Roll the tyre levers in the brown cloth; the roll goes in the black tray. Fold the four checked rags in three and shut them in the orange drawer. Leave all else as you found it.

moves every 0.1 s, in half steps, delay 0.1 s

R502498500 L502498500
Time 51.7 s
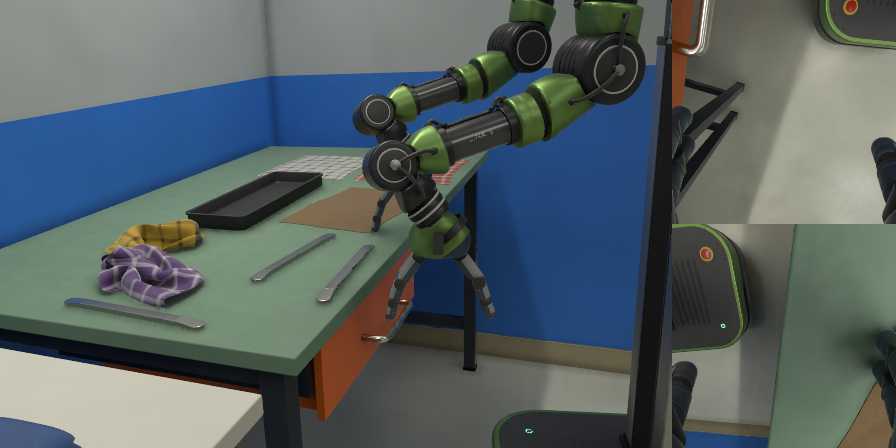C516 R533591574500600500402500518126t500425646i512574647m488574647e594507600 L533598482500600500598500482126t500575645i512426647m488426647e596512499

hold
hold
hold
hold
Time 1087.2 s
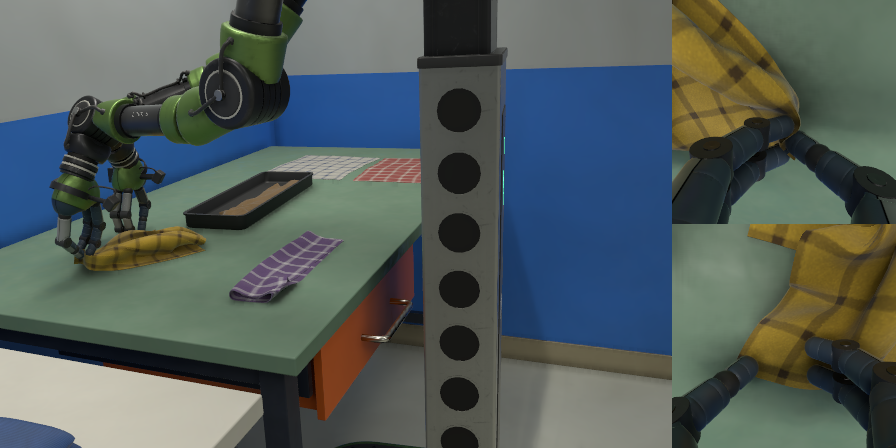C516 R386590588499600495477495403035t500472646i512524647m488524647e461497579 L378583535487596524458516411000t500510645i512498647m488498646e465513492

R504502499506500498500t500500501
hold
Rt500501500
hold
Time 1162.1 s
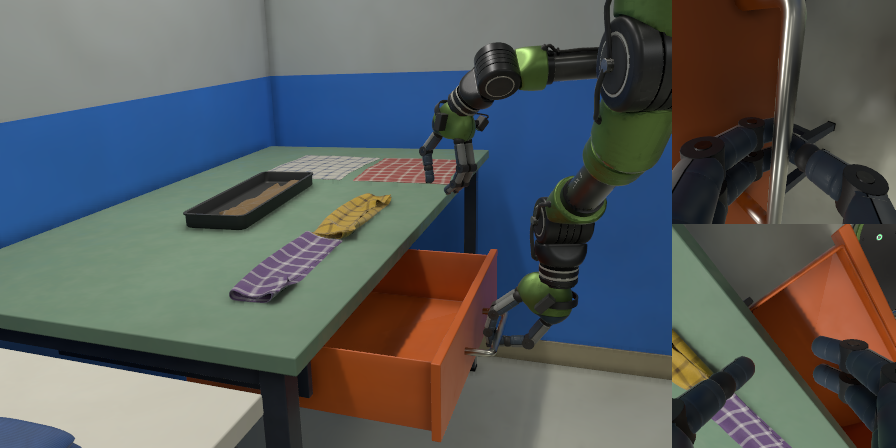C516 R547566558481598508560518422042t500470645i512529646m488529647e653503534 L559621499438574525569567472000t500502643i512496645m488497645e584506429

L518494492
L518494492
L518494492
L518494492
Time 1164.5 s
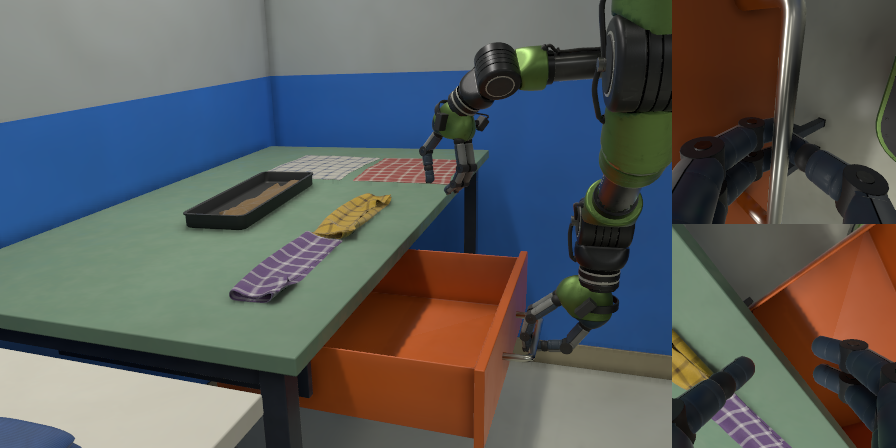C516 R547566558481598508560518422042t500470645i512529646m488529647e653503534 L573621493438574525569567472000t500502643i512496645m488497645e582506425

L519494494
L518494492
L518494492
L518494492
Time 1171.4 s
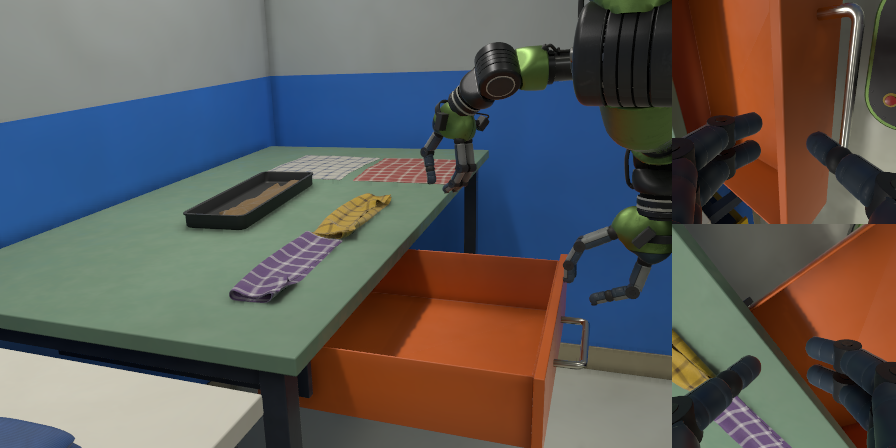C516 R547566558481598508560518422033t500474646i512524646m488524646e653503534 L589591484440576525564564457033t500525645i512476647m488476647e570503412

L442484507472532501500
L442484507472534501500
L441486505472534501500
L444486506472534501500
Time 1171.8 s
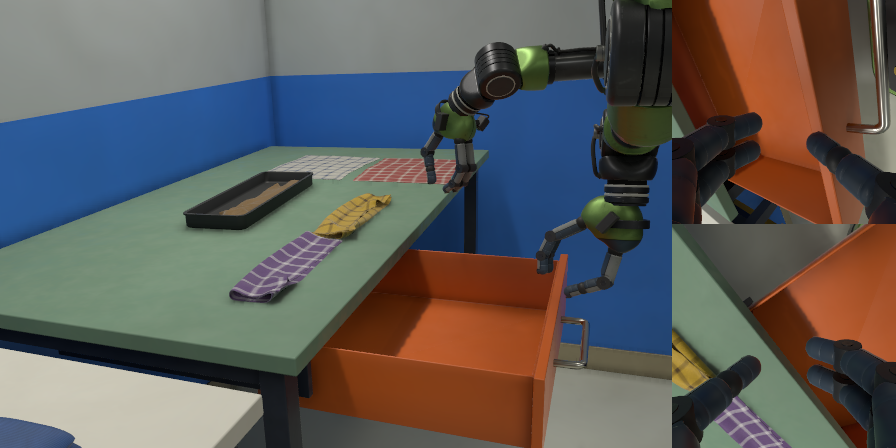C516 R547566558481598508560518422033t500474646i512524646m488524646e653503534 L579589485445580523554556437033t500525645i512476647m488475647e575502408

L442486507474534500500
L444486506474534500500
R497500499 L445486503474534500500
R493502499502498499500 L449488502474534500500
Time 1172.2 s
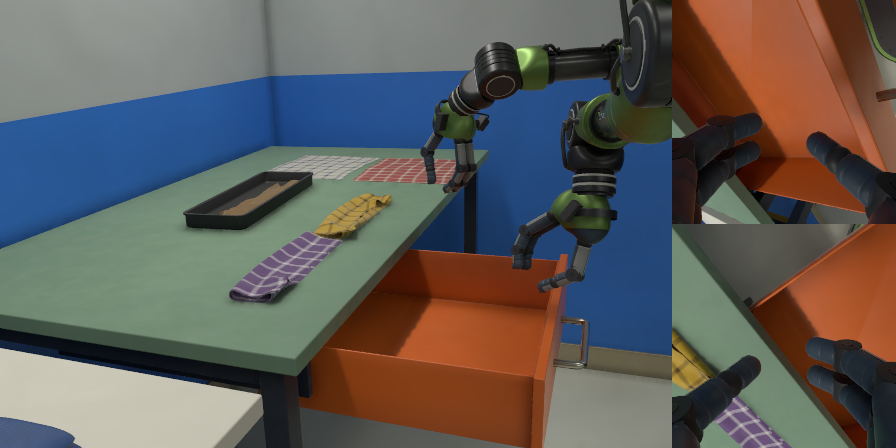C516 R547566558481598508560518422033t500474646i512524646m488524646e653503534 L569586486450584521538543418033t500525645i512476647m488475647e581503408

R488502498 L452488500476536499500
R486502497501496497500 L454490498477536501500
R483502496499494498500 L455488497477536501500
R483502496499494498500 L457488496477536501500
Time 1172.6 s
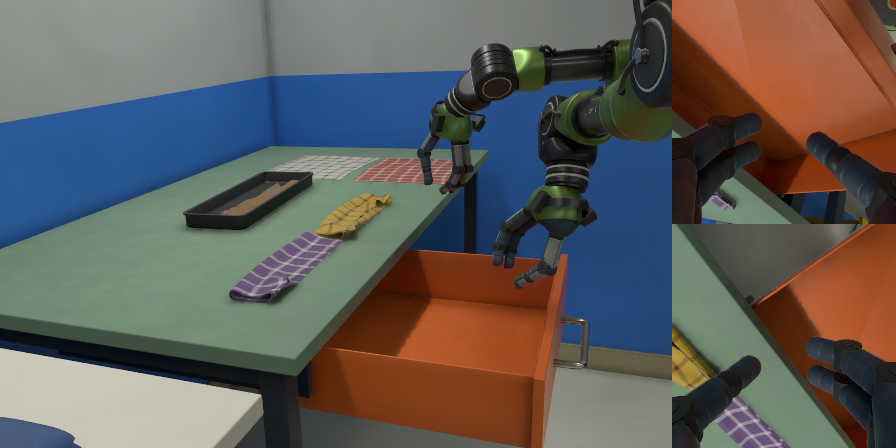C516 R545566558481598508561518423033t500474646i512524646m488524646e652503534 L562585486454587519523533408033t500525645i512476647m488475647e584503410

R483502496499494498500 L458488498477536501500
R483502496 L458490498478538500500
R483504496501496497500 L456490499478538500500
R483504496501496497500 L455490497478538500500
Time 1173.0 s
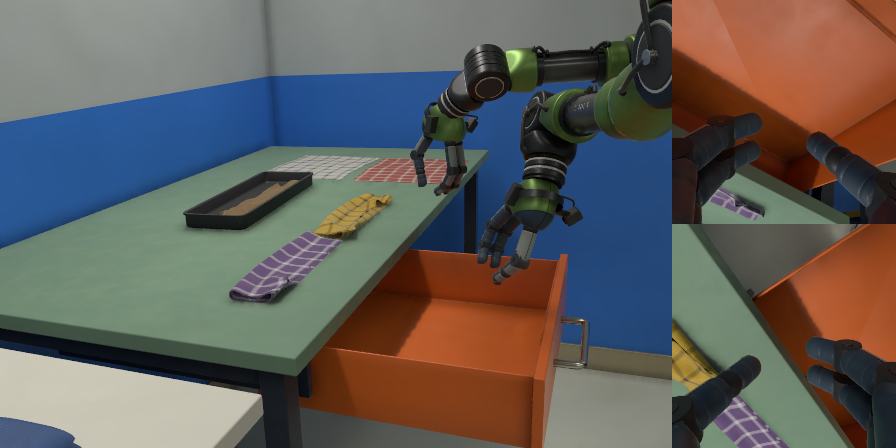C516 R542567557482598507564517425033t500474646i512524646m488524646e648504534 L554583486459590517500519402033t500525645i512476647m488475647e587504412

R483502496501494497500 L455488497478538500500
R483502496499494498500 L457488496480538500500
R485502495499494498500 L457488496480538500500
R485504495499496498500 L456488499482538499500
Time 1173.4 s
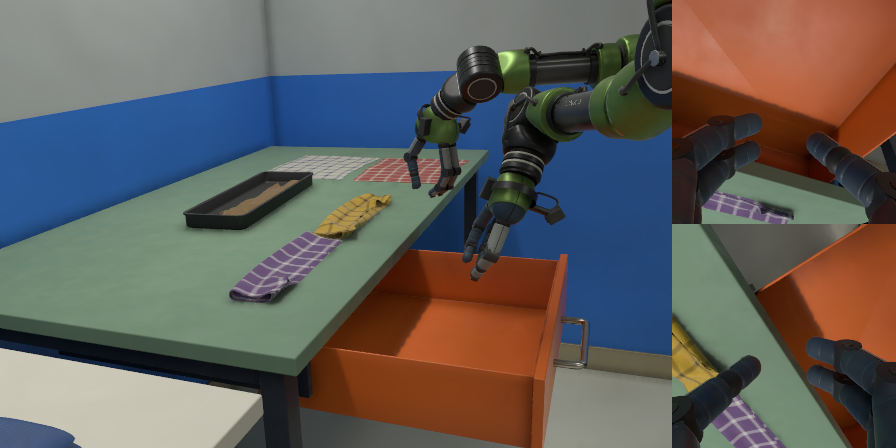C516 R539567557484598507566516427033t500474646i512524646m488524646e646505535 L547582485463592516481509402033t500525645i512476647m488475647e588504413

R482502494499496498500 L456488499482540499500
R482502494501496497500 L456488499482540499500
R483502496501494497500 L457490496483540501500
R483502496 L457490496483540501500
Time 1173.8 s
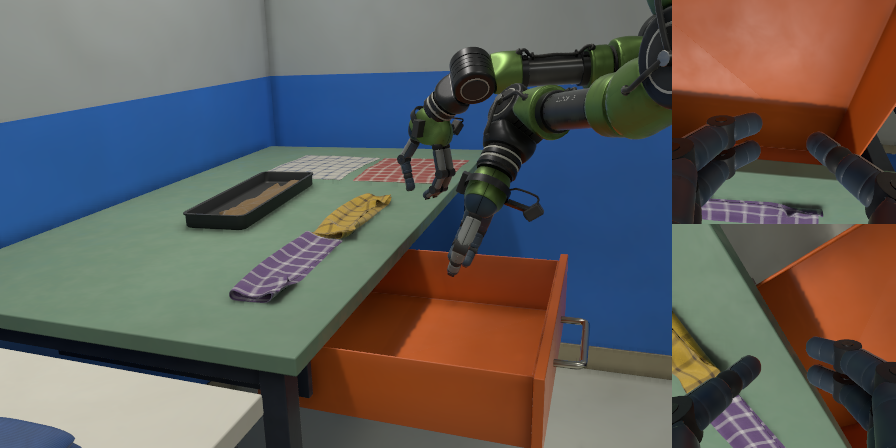C516 R536568556485599507568515429033t500474646i512524646m488524646e642505535 L539580485468594514458499409033t500525645i512476647m488475647e590504415

R483502496499494498500 L457490496485540500500
R483502496 L457488496484540498500
R485504495499494498500 L457488496484540498500
R483502496 L456488499484540498500
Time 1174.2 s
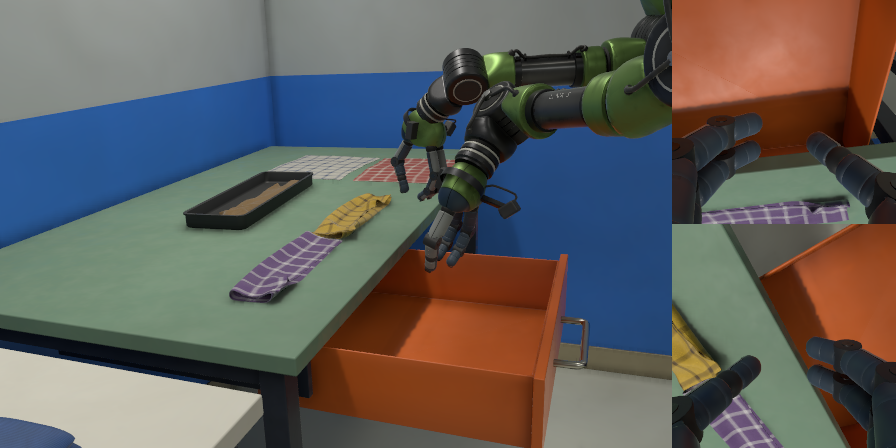C516 R533569555486599506570514430033t500474646i512524646m488524646e640506535 L533578485472595512440493420033t500525645i512476647m488475647e592504415

R483502496499494498500 L456488499486540497500
R483502496 L456488499486540497500
R481504495501494497500 L454490498486540497500
R476506495501494497500 L448492500488540496500
